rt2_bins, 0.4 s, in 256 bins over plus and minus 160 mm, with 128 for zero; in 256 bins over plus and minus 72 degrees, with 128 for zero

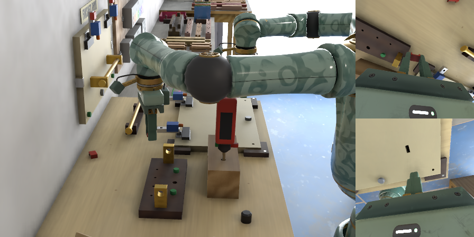R 478 -161 60, -1 0 -100, 42 -91 0, 0. L 553 280 81, -1 0 -100, 65 -76 0, 23. Base. Camera -48 1260 593, 44 -81 -38, -88 -47 0

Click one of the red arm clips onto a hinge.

0 128 128 128 128 128 128 255 154 53 131 128 128 109 216 128 128 128
